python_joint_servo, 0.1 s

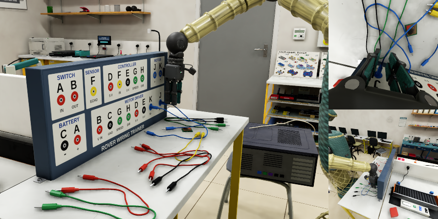R joints 127 40 38 107 -70 -57 49, 740 -249 951, 6 1 -100, 0 100 1, 24. Torso joints 635. Camera 224 888 1233, 42 -87 -25, -90 -44 1
arm.servo_j([2.224, 0.698, 0.665, 1.862, -1.216, -1.002, 0.850])
arm.gripper.move(0.024)
torso.move(0.635)

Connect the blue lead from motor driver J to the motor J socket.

arm.servo_j([2.278, 0.717, 0.680, 1.895, -1.194, -1.048, 0.861])
